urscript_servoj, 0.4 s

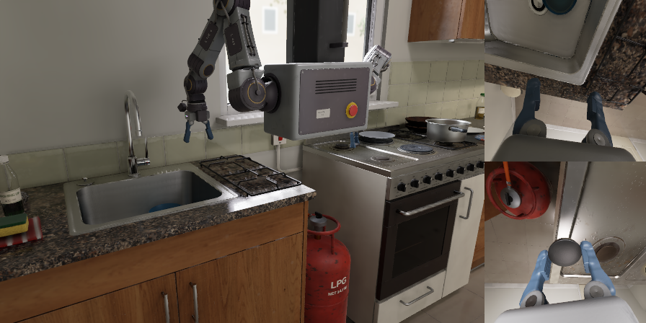R joints 141 56 -6 95 45 -18 -91, 290 -504 245, -8 -10 -99, 43 -90 6, 44. L joints 169 -1 -21 142 -5 -28 -18, 254 295 379, 0 0 -100, 0 -100 0, 72. Torso joints 599. Base. Camera -799 714 616, 84 -47 -28, -49 -87 -2
servoj([2.4618, 0.9789, -0.1113, 1.6667, 0.7861, -0.3175, -1.5938]) # right
rq_move(99) # right
servoj([2.9555, -0.0171, -0.3735, 2.4751, -0.0941, -0.4972, -0.3201]) # left
rq_move(0) # left
set_torso([0.599])
set_base([0.000, 0.000, 0.0000])

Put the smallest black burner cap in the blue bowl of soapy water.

servoj([2.4122, 1.0157, 0.0835, 1.7455, 0.8615, -0.2705, -1.1638]) # right
rq_move(131) # right
servoj([2.9523, -0.0155, -0.3738, 2.4753, -0.0943, -0.4934, -0.3205]) # left
set_torso([0.600])
